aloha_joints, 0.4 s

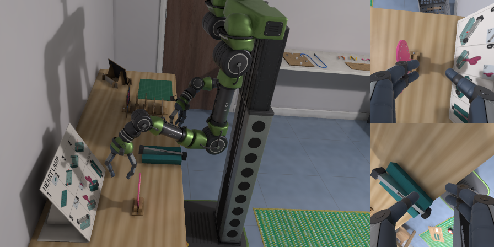R joints -13 -51 138 43 -42 121, 258 -116 129, 25 17 -95, -62 -73 -29, 46, tips 0 -32 146, 12 31 147, -12 31 146. L joints 14 -3 121 -5 -74 158, 493 378 186, 0 34 -94, 100 -1 0, 46, tips 0 32 145, 12 -31 147, -12 -31 147. Torso joints 705. Base. Camera 379 1438 1098, -10 -85 -53, -99 5 10
[0.244, -0.045, 2.110, -0.091, -1.294, 2.749, 0.36, 0.000, 0.032, 0.145, 0.012, -0.031, 0.147, -0.012, -0.031, 0.147, -0.222, -0.896, 2.401, 0.746, -0.730, 2.111, 0.36, 0.000, -0.032, 0.146, 0.012, 0.031, 0.147, -0.012, 0.031, 0.146, 0.705, 0.000, 0.000, 0.000]

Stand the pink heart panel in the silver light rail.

[0.238, -0.027, 2.081, -0.097, -1.290, 2.754, 0.36, 0.000, 0.032, 0.145, 0.012, -0.031, 0.147, -0.012, -0.031, 0.147, -0.199, -0.871, 2.392, 0.748, -0.761, 2.109, 0.36, 0.000, -0.032, 0.146, 0.012, 0.031, 0.147, -0.012, 0.031, 0.146, 0.705, -0.069, -0.001, 0.000]
